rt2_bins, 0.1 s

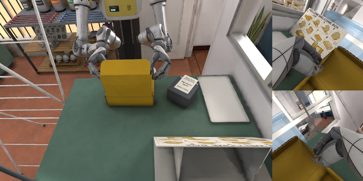R 745 -34 178, 75 46 -48, 52 -85 0, 3, tips 17 39 134, 25 60 136, 6 57 136, -12 61 130. L 754 196 178, 69 -54 -48, -61 -79 1, 3, tips 17 -39 134, 25 -60 135, 6 -58 136, -11 -61 130. Base. Camera 1301 173 690, -66 -7 -75, -3 100 -7

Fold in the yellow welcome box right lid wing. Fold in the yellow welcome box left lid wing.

0 125 128 127 128 124 128 255 128 127 128 128 127 128 128 127 128 128 128 128 125 128 127 128 126 127 255 128 129 128 128 128 128 128 128 128 128 128 128 128 128 128
